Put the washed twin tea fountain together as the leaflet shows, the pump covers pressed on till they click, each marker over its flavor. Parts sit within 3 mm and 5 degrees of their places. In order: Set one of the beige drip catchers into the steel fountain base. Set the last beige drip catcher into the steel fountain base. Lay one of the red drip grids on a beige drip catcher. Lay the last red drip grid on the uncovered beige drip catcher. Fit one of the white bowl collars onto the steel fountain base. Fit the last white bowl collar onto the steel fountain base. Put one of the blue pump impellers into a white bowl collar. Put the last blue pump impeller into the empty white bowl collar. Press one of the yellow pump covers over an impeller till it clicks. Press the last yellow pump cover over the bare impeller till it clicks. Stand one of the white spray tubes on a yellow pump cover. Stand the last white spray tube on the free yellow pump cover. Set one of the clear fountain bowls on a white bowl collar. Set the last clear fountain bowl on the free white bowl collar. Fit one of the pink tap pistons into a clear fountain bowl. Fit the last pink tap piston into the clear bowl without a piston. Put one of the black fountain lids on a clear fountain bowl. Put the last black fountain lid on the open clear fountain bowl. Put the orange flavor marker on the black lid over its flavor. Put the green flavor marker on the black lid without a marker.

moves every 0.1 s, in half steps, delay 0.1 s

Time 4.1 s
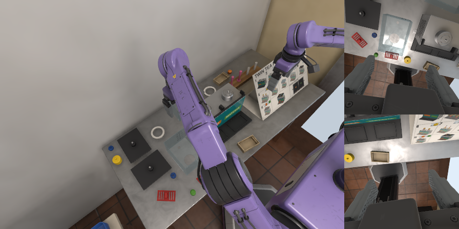C556 R596655382500600500576500565094e676623378 L494646354500600500576500565094e520603274

hold
Le488506498
Le471516495
Le455526492
Le451532494
Le451536497
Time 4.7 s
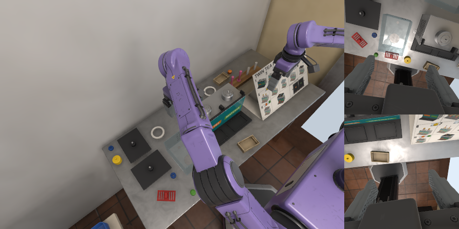C556 R596655382499600500576500565094e676623378 L494646354500600500576500565094e516605274

Le454538499
Le458540502
Le462542506
Le465544508
Le470544509
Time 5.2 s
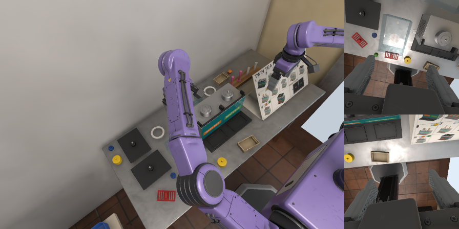C556 R596655382499600500576500565094e676623378 L494646354500600500576500565094e506614274

hold
hold
hold
hold
R489516494500500500460 L506516492500500500460
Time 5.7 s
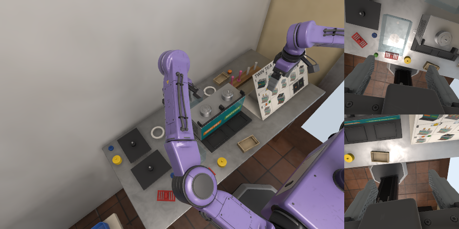C556 R596655382500600500576500565094e676623378 L494646354500600500576500565094e502619275

R476536488502500501460 L510536485500500500460
R455572476502502501460 L519572469500500500460e455530454
R438598465505506504471 L525600456500500500480e442544441
R427622457508510506500 L532624444502502501500e437556429
R425632450511512509500 L537632438503502503500e442558425
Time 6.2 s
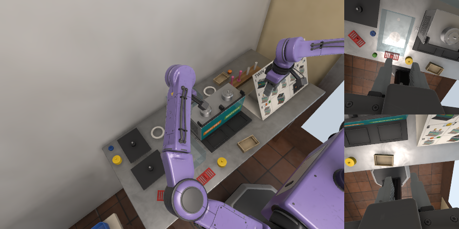C556 R588668378499600502578500563032e672625380 L498659348499600500576501565034e496623268

R430636444514516511500 L541634433505502504500e451560427
R436636439517518514500 L542632431506502505500e458562428
R443636434519520515500e411506518 L538632430508504506500e464564430
R451638427517520514500e393506514 L538634430509504505500e471564431
R460636419514518511500e378508507 L536634429509506505500e477564436
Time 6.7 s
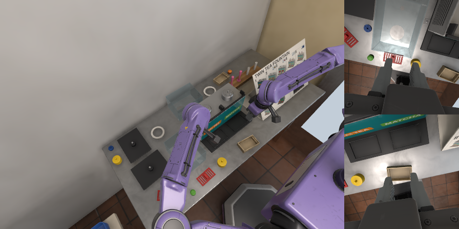C556 R574695367493599513584499554032e656626385 L505686335495600504577501564034e485637252

R472632413512514510500e368514499 L538632428509504505500e486562437
R484620415509510508500e374520491 L538632428508504506500e488562444
R495604424506508505500e388526487 L538628428506502505500e492560450
R501576442 L534618435e495554458
R503550461 L530600444502502501500e498544468
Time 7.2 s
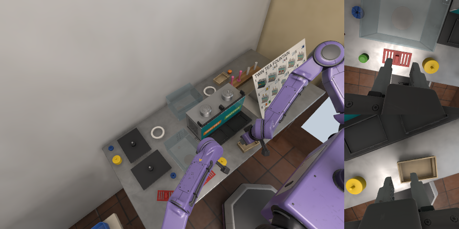C556 R568725347489597523590499544032e629629385 L514718318491599511579500561034e481650239

R503526480 L521574461e499532479
R502510491 L516548474
L506524487
hold
hold
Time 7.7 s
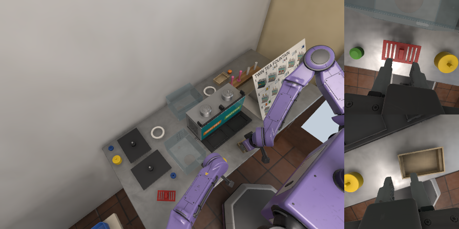C556 R569729343489597523590500544032e622632384 L518731311491599512580500560034e481657234

L500500500
hold
R500502503 L502502501502500501500
R499514504502500501500 L500514500502498501500
R498530509 L500528500
R496550515 L497546503
R493562518e484544510 L495558506500498500500
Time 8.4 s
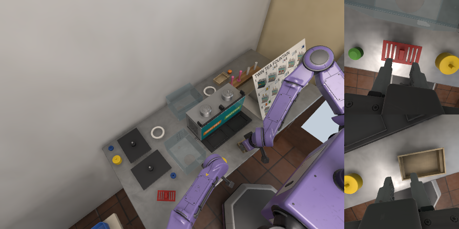C556 R568731344488597523590500544032e622633384 L518733311490599513579500561034e481658234

R493562518 L494558508
R494554513 L495548506
R495536509 L497534503e501520506
R499524504 L499522502
hold
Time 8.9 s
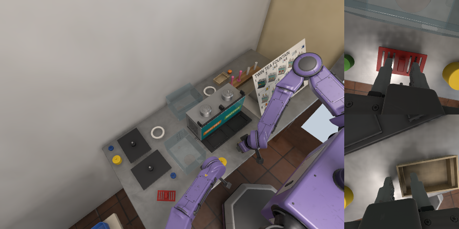C556 R567743348489597524590500544032e618641385 L517744312490599512579500562034e481662238

R500504500
L500500500
R500500500500500500475 L500500500500500500475
hold
L500502500
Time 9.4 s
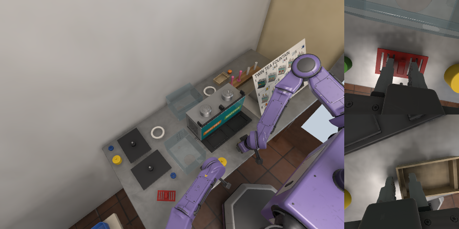C556 R567745348488597524590500544011e618642385 L517746312490599512579500562013e481664238

R500502500
hold
R500502500500500500497 L500502500500500500497
R500502500500500500504
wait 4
R500484500 L500486500
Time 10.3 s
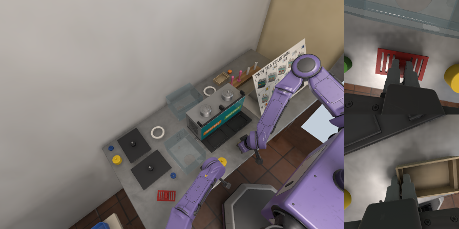C556 R567745348489596524590500544008e618642385 L517746312490599512579500562011e481664238

R494466501 L497466500
R462456503500498500500e496478492 L488434498500494500500
R424458508500494500500e476492486 L478414492500486500500
R379464516500484500500e457506481 L472406480500474500500
R353468526500476500500e448520479 L472414467500470500500
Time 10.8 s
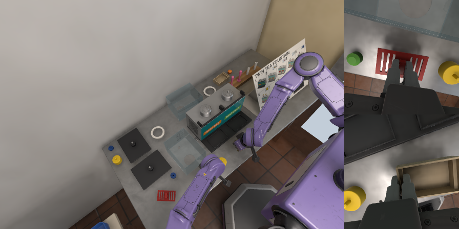C556 R559738349488597523589500546008e617639384 L514734312489599512576500565011e481659235

R350478536500476500500e448528479 L482436465500476500500
R368486543499480502500e454536481 L491456472500486500500
R402496539500488503500e464530484 L497478485
R436500531e478522490
R468502518
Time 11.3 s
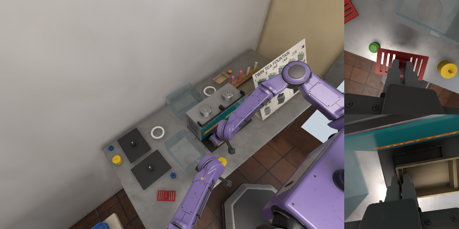C556 R531735356486597521582500558008e607644380 L511723306488599511566500575011e483655225

L501500498
R497500503
hold
hold
R502510501504500498500
R502518501508500499500
